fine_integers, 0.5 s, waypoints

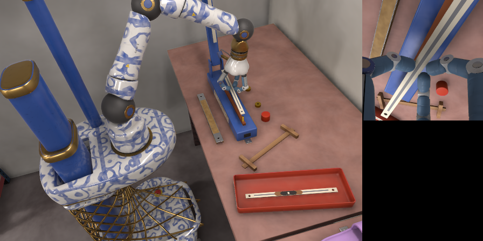R 495 46 890, -15 2 -99, 98 -15 -15, 14, tips 0 -19 133, 11 7 130, -9 7 131. Camera 130 -788 1662, 11 70 -71, 94 -30 -15
49508,4566,89029,-22965,-19689,1568,1369,0,-1950,13281,1108,735,13043,-919,731,13144

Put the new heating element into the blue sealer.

49327,5167,87464,-22153,-20426,1585,0,0,-1568,13074,1043,583,12969,-749,348,12937
